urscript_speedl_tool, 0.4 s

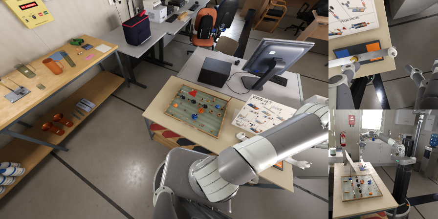R 896 691 114, 3 100 -3, 71 -4 -70, 123, tips 0 -76 176, 30 124 157, 0 71 178, -30 122 159. Base. Camera 925, 0 85 53, 100 0 0

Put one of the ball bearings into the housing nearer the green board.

speedl(in_tool([-0.037, -0.226, 0.023, 0.00, -0.01, -1.16]), a=5)
rq_move(96)
set_thumb([0.000, 0.022, 0.002])
set_index([0.000, 0.000, 0.000])
set_middle([0.000, -0.038, 0.001])
set_ring([0.000, 0.000, 0.000])
set_base([0.000, 0.000, 0.000])
